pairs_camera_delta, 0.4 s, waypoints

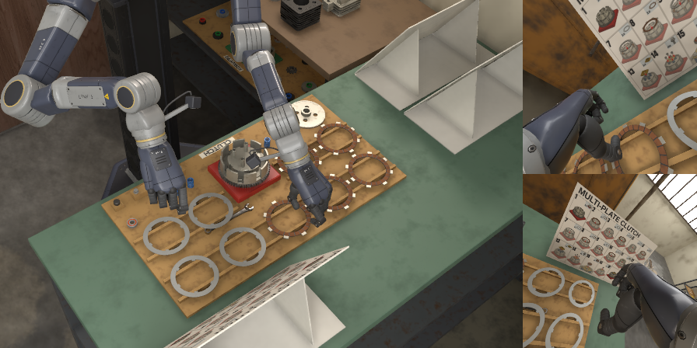R -178 53 1348, -3 64 77, 43 70 -57, 31, tips 16 14 110, 16 77 109, 6 44 75, -10 40 66, -21 39 60. L 103 99 1526, 0 69 73, -61 -57 54, 30, tips 16 -13 112, 17 -73 108, 6 -44 75, -10 -40 66, -21 -39 60. Base. Camera 1303, 3 -65 -76

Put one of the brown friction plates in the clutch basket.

R: position x=-16 y=+97 z=+50 rotation rx=-0.5 ry=+6.0 rz=+7.2 grip=-14 thumb thumb_x=+1 thumb_y=+8 thumb_z=-3 index index_x=+1 index_y=-10 index_z=-1 middle middle_x=+0 middle_y=-1 middle_z=+1 ring ring_x=+0 ring_y=+0 ring_z=+0 little little_x=+0 little_y=+0 little_z=+1 | L: position x=-1 y=+20 z=+25 rotation rx=-0.2 ry=+0.1 rz=-0.1 grip=-14 thumb thumb_x=+1 thumb_y=-10 thumb_z=-6 index index_x=+0 index_y=+6 index_z=+0 middle middle_x=+0 middle_y=+0 middle_z=+0 ring ring_x=+0 ring_y=+0 ring_z=+0 little little_x=+0 little_y=+0 little_z=+0 | base forward=+0 left=+0 turn_left=+0.0
